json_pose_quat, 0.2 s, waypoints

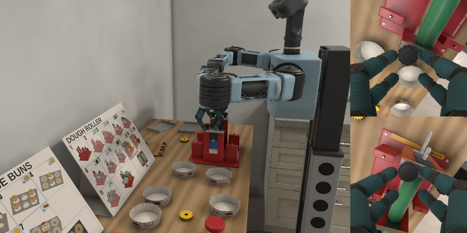R 359 -62 179, 0 0 -100, -91 -41 0, 29, tips 18 -22 131, 19 23 131, -19 22 131, -19 -22 131. L 356 110 179, 0 0 -100, -91 -41 0, 28, tips 19 22 131, 19 -22 131, -19 -22 131, -19 22 131. Base. Camera 159 1257 612, 27 -91 -32, -96 -28 -2
{"right": {"position": [0.359, -0.062, 0.179], "rotation": [0.000, 0.839, -0.544, 0.000], "gripper": 0.029, "thumb": [0.018, -0.022, 0.131], "index": [0.019, 0.023, 0.131], "middle": [-0.019, 0.022, 0.131], "ring": [-0.019, -0.022, 0.131]}, "left": {"position": [0.356, 0.110, 0.179], "rotation": [0.000, 0.840, -0.542, -0.002], "gripper": 0.028, "thumb": [0.019, 0.022, 0.131], "index": [0.019, -0.022, 0.131], "middle": [-0.019, -0.022, 0.131], "ring": [-0.019, 0.022, 0.131]}, "base": [0.000, 0.000, 0.000]}

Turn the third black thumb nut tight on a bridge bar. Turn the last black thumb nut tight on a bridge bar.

{"right": {"position": [0.358, -0.064, 0.180], "rotation": [0.001, 0.856, -0.517, 0.000], "gripper": 0.019, "thumb": [0.018, -0.017, 0.131], "index": [0.019, 0.018, 0.131], "middle": [-0.019, 0.018, 0.131], "ring": [-0.019, -0.018, 0.131]}, "left": {"position": [0.356, 0.109, 0.179], "rotation": [0.001, 0.855, -0.518, -0.002], "gripper": 0.018, "thumb": [0.019, 0.017, 0.131], "index": [0.019, -0.017, 0.131], "middle": [-0.019, -0.018, 0.131], "ring": [-0.019, 0.018, 0.131]}}
